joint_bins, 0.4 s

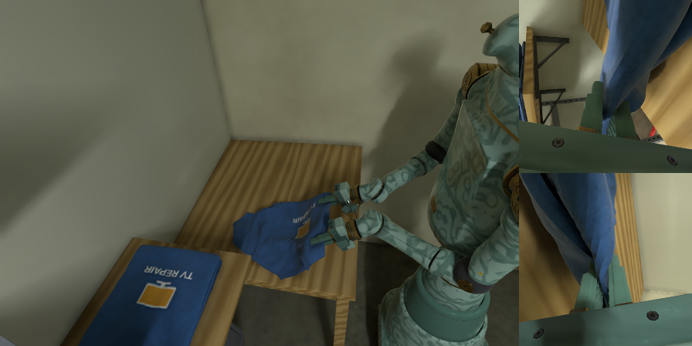R joints 8 16 -44 94 -28 -56 -6, 485 -116 127, 90 -1 -43, 43 0 90, 8. L joints 4 -4 -35 84 -46 -61 -7, 488 79 130, 89 20 -41, -41 -1 -91, 8. Torso joints 480. Base. Camera 391 760 1042, 27 -72 -64, -96 -25 -12

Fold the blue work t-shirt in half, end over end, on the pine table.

116 129 126 125 128 128 131 16 118 132 122 125 134 123 134 13 128 128 128 128
